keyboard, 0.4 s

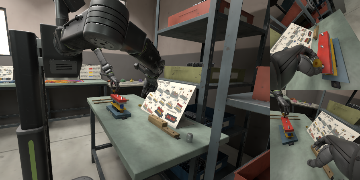R 57 141 689, -33 93 17, 44 0 90, 40, tips 12 13 105, 20 65 106, 5 66 106, -8 34 55, -17 33 50. L -166 199 1075, -1 100 0, -86 -1 50, 25, tips 14 -20 104, 21 -57 105, 5 -58 105, -8 -36 47, -18 -35 42. Base. Camera 372, 1 18 98, 100 -4 0

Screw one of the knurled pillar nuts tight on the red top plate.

L> f4 x15
